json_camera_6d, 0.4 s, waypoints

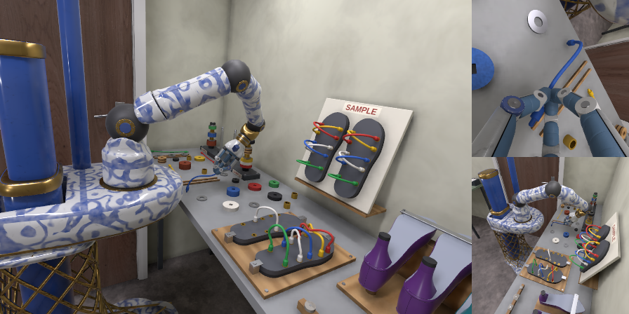R -76 56 1076, -64 77 -2, -68 -55 49, 0, tips 0 -6 148, 3 3 147, -6 5 148. Base. Camera 451, 9 -95 -29
{"arm": {"position": [-0.076, 0.056, 1.076], "rotation": [-0.361, -0.326, -0.874, -0.681, -0.548, 0.486], "gripper": 0.000, "thumb": [0.000, -0.006, 0.148], "index": [0.003, 0.003, 0.147], "middle": [-0.006, 0.005, 0.148]}, "base": [0.000, 0.000, 0.000]}

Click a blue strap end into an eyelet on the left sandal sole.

{"arm": {"position": [-0.059, 0.106, 1.104], "rotation": [-0.370, -0.320, -0.872, -0.681, -0.545, 0.489], "gripper": 0.062, "thumb": [0.000, 0.032, 0.116], "index": [-0.037, -0.021, 0.099], "middle": [0.037, -0.021, 0.098]}, "base": [0.000, 0.000, 0.000]}
